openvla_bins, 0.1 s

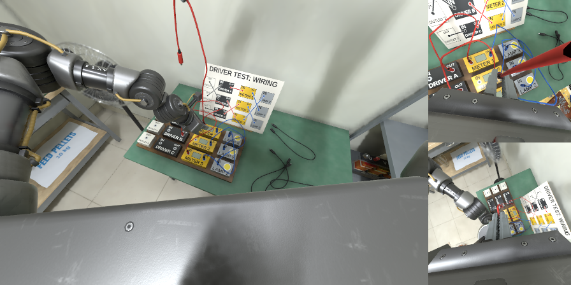R -56 -285 266, -42 20 88, 52 -74 42, 3. L -42 -73 623, 46 15 88, 55 73 -41, 12. Base. Camera 730, 0 -49 -87

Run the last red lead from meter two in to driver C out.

129 129 131 126 131 129 0 126 128 130 128 128 128 0 128 128 128
